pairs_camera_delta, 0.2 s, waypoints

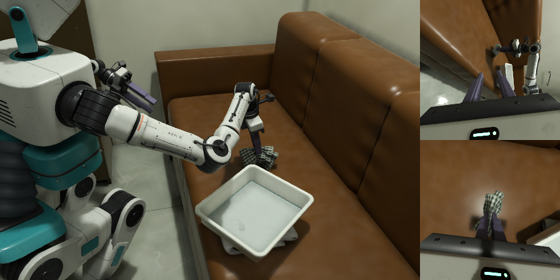R 181 35 1247, 25 75 61, 22 57 -79, 9. L -226 -132 1263, 82 57 2, 40 -55 -73, 40. Camera 1236, 1 -81 -58

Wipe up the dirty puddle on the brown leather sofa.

R: position x=+49 y=+1 z=-2 rotation rx=+0.4 ry=+0.8 rz=-1.1 grip=-5 | L: position x=+0 y=+0 z=+0
